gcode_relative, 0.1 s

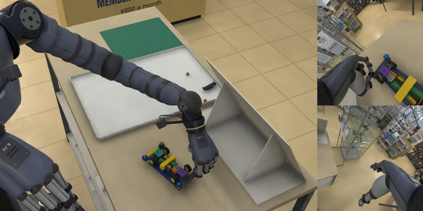R 472 -189 468, 0 0 -100, 100 0 0, 96, tips 15 -12 123, 21 106 124, 4 106 125, -13 107 122, -28 104 102. L 604 264 45, 0 0 -100, -75 66 0, 0, tips 10 -37 107, 24 -56 108, 6 -44 73, -10 -42 64, -22 -40 59. Base. Camera 789 -417 1010, -30 65 -70, 91 42 0

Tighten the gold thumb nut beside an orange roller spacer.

T2 M100 (thumb) -1.2 1.1 0.2
T2 M100 (index) 1.3 -1.4 0.6
